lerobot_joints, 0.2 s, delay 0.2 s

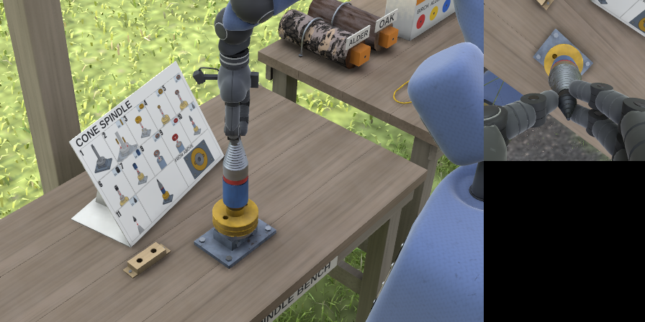R joints 143 23 -128 117 -58 36 -130, 652 -91 331, 1 -2 -100, 61 -79 2, 10, tips 0 -17 176, 15 14 177, -15 15 177. Torso joints 571. Base. Camera -255 856 1297, 53 -57 -62, -73 -69 1
{"j1.pos": 142.6, "j2.pos": 23.0, "j3.pos": -128.2, "j4.pos": 116.8, "j5.pos": -57.8, "j6.pos": 35.7, "j7.pos": -130.2, "grip.pos": 6, "thumb_x.pos": 0.0, "thumb_y.pos": -17.3, "thumb_z.pos": 175.8, "index_x.pos": 15.2, "index_y.pos": 14.3, "index_z.pos": 177.2, "middle_x.pos": -15.2, "middle_y.pos": 15.5, "middle_z.pos": 177.5, "t1.pos": 570.7, "forward.pos": 0.0, "left.pos": 0.0, "turn_left.pos": 0.0}

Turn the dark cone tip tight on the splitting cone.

{"j1.pos": 139.4, "j2.pos": 24.1, "j3.pos": -124.5, "j4.pos": 115.4, "j5.pos": -62.8, "j6.pos": 35.8, "j7.pos": -91.9, "grip.pos": 0, "thumb_x.pos": 0.0, "thumb_y.pos": 2.0, "thumb_z.pos": 166.7, "index_x.pos": 15.2, "index_y.pos": -0.2, "index_z.pos": 171.0, "middle_x.pos": -15.2, "middle_y.pos": -0.6, "middle_z.pos": 170.5, "t1.pos": 572.1, "forward.pos": 0.0, "left.pos": 0.0, "turn_left.pos": 0.0}
